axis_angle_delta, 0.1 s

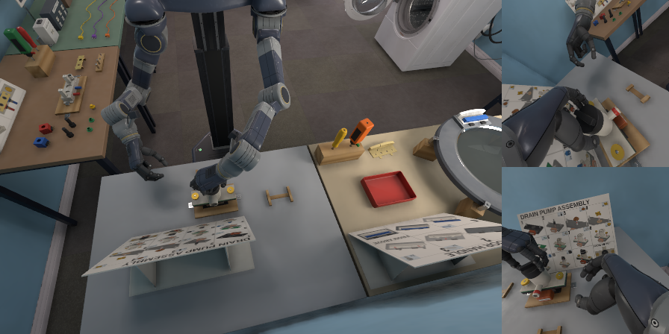R 487 -258 151, 27 68 -68, 93 -38 -1, 35, tips 14 22 124, 24 71 125, 6 72 125, -10 40 66, -21 39 59. L 583 -93 147, 0 0 -100, 14 99 0, 64, tips 16 -7 124, 24 -86 125, 6 -87 125, -10 -40 66, -21 -39 60. Base. Camera 940 -49 863, -49 13 -86, 21 98 3

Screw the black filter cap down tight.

right position: 0.0 0.0 0.0; rotation: -0.98 -0.21 0.00 0.1; gripper: 3.5; thumb: 0.0 0.0 0.0; index: 0.0 0.1 0.1; middle: 0.0 0.1 0.0; ring: 0.0 0.1 0.0; little: 0.0 0.0 -0.1
left position: -0.1 0.1 0.0; rotation: 0.01 0.01 1.00 8.5; gripper: 6.4; thumb: 0.0 0.0 0.0; index: 0.0 0.0 0.0; middle: 0.0 0.0 0.0; ring: 0.0 0.0 0.0; little: 0.0 0.0 0.0
base: 0.0 0.0 0.0
